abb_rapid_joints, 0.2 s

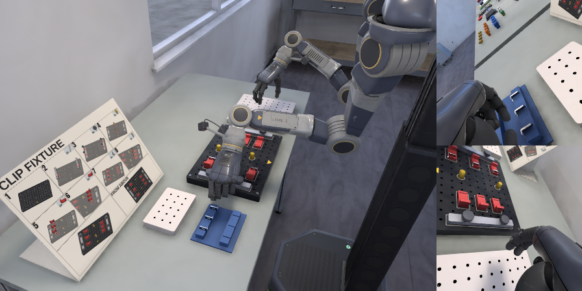R joints 16 6 3 106 35 -97 -62, 408 -204 98, 0 0 -100, 62 79 0, 80, tips 15 -1 124, 24 94 125, 6 94 125, -10 40 66, -21 39 59. L joints -55 20 70 88 -62 -83 75, 421 343 45, 0 13 -99, 0 -99 -13, 4, tips 18 -33 106, 18 -61 108, 6 -44 74, -10 -40 66, -21 -39 60. Torso joints 724. Base. Camera 196 962 709, 28 -76 -59, -94 -35 1
T_ROB_R: MoveAbsJ [16.0,6.4,3.3,105.7,34.8,-97.1,-62.1], vmax, fine, tool0;
T_ROB_R: g_MoveTo 79.5;
T_ROB_R: Set_thumb [14.7,-0.6,124.2];
T_ROB_R: Set_index [24.2,93.9,125.1];
T_ROB_R: Set_middle [6.3,93.9,125.0];
T_ROB_R: Set_ring [-10.4,40.4,65.5];
T_ROB_R: Set_little [-21.3,39.4,59.2];
T_ROB_L: MoveAbsJ [-55.0,20.4,69.8,88.2,-62.0,-83.4,75.3], vmax, fine, tool0;
T_ROB_L: g_MoveTo 4.1;
T_ROB_L: Set_thumb [17.6,-33.2,106.4];
T_ROB_L: Set_index [18.0,-61.0,107.6];
T_ROB_L: Set_middle [6.3,-43.7,73.9];
T_ROB_L: Set_ring [-9.8,-40.3,65.5];
T_ROB_L: Set_little [-21.0,-38.9,59.7];
Set_torso [724.1];
Set_base [0.0,0.0,0.0];

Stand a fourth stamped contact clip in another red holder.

T_ROB_R: g_MoveTo 79.6;
T_ROB_R: Set_thumb [14.7,-0.5,124.2];
T_ROB_R: Set_index [24.2,94.1,125.0];
T_ROB_R: Set_middle [6.2,94.1,125.0];
T_ROB_R: Set_ring [-10.4,40.4,65.3];
T_ROB_R: Set_little [-21.0,39.4,59.1];
T_ROB_L: MoveAbsJ [-51.9,20.0,69.8,84.4,-61.2,-79.1,76.4], vmax, fine, tool0;
T_ROB_L: g_MoveTo 4.3;
T_ROB_L: Set_thumb [17.6,-33.1,106.4];
T_ROB_L: Set_index [17.9,-60.8,107.6];
T_ROB_L: Set_middle [6.1,-44.0,73.7];
T_ROB_L: Set_ring [-9.9,-40.2,65.1];
T_ROB_L: Set_little [-20.7,-38.9,59.7];
Set_base [0.0,-0.1,0.0];
